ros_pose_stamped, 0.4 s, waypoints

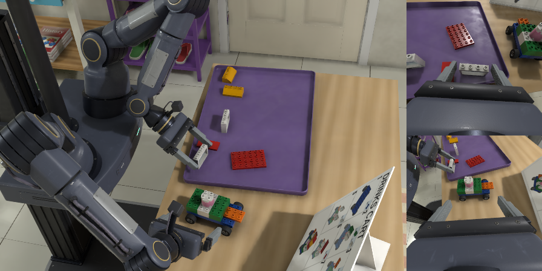R 449 -308 120, 15 81 -57, 98 -19 0, 110. L 391 -13 34, 77 -18 -62, -22 -98 0, 82. Base. Camera 691 -958 1093, -21 68 -71, 97 22 -7
right_pose: {position: {x: 0.4491, y: -0.3082, z: 0.1197}, orientation: {x: -0.683, y: -0.565, z: -0.357, w: 0.295}}
right_gripper: {position: 0.1100}
left_pose: {position: {x: 0.3915, y: -0.0129, z: 0.0340}, orientation: {x: 0.893, y: -0.098, z: 0.435, w: 0.050}}
left_gripper: {position: 0.0817}
base: {forward: 0.0000, left: 0.0000, turn_left: 0.000}

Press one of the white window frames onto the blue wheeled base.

right_pose: {position: {x: 0.4490, y: -0.3081, z: 0.1198}, orientation: {x: -0.683, y: -0.565, z: -0.357, w: 0.296}}
left_pose: {position: {x: 0.3911, y: -0.0130, z: 0.0311}, orientation: {x: 0.893, y: -0.098, z: 0.435, w: 0.050}}
left_gripper: {position: 0.0417}
base: {forward: 0.0002, left: -0.0001, turn_left: 0.000}
